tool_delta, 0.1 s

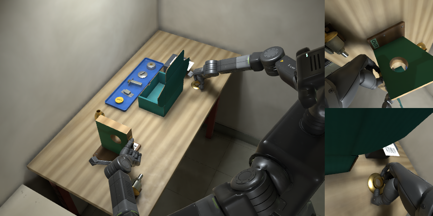R 192 1137 1215, 0 100 0, -30 0 95, 26, tips 16 18 107, 16 75 107, 6 43 75, -10 40 66, -21 39 60. L -126 1009 729, 22 3 98, 1 -100 2, 2, tips 14 -35 124, 16 -58 125, 7 -45 63, -10 -42 56, -22 -41 51. Base. Camera 1939, 0 74 68, 100 0 0

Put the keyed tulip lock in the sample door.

R500500501500500500501t501500500i500501501m500500500r500500500l500500500 L502501500500501500498t504485495i503516494m500500500r500500500l500500500 B500500500
